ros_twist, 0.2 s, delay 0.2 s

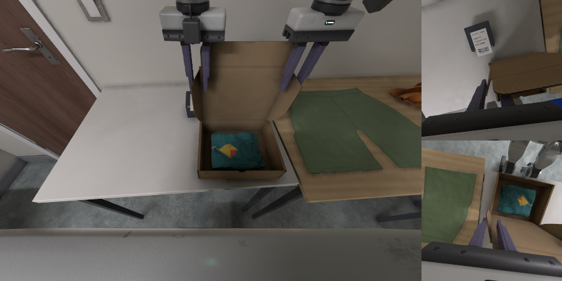R 512 -230 247, -1 0 -100, -6 100 0, 29. L 512 35 248, 0 0 -100, -6 -100 0, 29. Base. Head 0 54. Camera 143 0 488, 58 0 -81, 0 -100 0

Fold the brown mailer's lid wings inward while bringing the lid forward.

right_twist: {linear: {x: 0.069, y: 0.000, z: -0.002}, angular: {x: 0.00, y: 0.00, z: 0.00}}
right_gripper: {position: 0.029}
left_twist: {linear: {x: 0.067, y: 0.003, z: 0.000}, angular: {x: 0.00, y: 0.00, z: 0.00}}
left_gripper: {position: 0.029}
cmd_vel: {linear: {x: -0.070, y: 0.000}, angular: {z: -0.01}}
head: {pan: 0.00, tilt: 0.00}
